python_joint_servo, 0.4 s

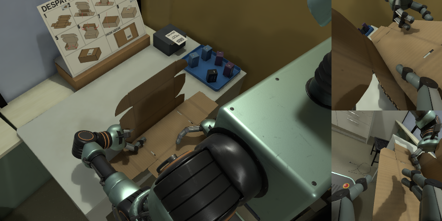R joints -19 -3 97 62 -79 -39, 325 -12 14, 11 89 -45, 87 13 47, 65, tips 0 -42 145, 12 41 146, -12 40 147. L joints 14 6 65 68 -89 -51, 476 84 30, -2 -89 -46, -76 32 -57, 45, tips 0 29 144, 12 -32 146, -12 -33 146. Torso joints 716. Base. Camera -22 375 926, 47 -38 -80, -60 -80 3
right.servo_j([-0.323, -0.057, 1.692, 1.074, -1.374, -0.682])
right.gripper.move(0.065)
right.move_thumb(0.000, -0.042, 0.145)
right.move_index(0.012, 0.041, 0.146)
right.move_middle(-0.012, 0.040, 0.147)
left.servo_j([0.252, 0.112, 1.137, 1.194, -1.552, -0.890])
left.gripper.move(0.045)
left.move_thumb(0.000, 0.029, 0.144)
left.move_index(0.012, -0.032, 0.146)
left.move_middle(-0.012, -0.033, 0.146)
torso.move(0.716)
base.move(0.000, 0.000, 0.000)

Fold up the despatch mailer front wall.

right.servo_j([-0.270, -0.062, 1.697, 1.067, -1.393, -0.644])
right.gripper.move(0.041)
right.move_thumb(0.000, -0.030, 0.145)
right.move_index(0.012, 0.029, 0.146)
right.move_middle(-0.012, 0.028, 0.147)
left.servo_j([0.248, 0.109, 1.117, 1.187, -1.532, -0.916])
left.gripper.move(0.068)
left.move_thumb(0.000, 0.052, 0.146)
left.move_index(0.012, -0.031, 0.146)
left.move_middle(-0.012, -0.034, 0.146)
torso.move(0.715)
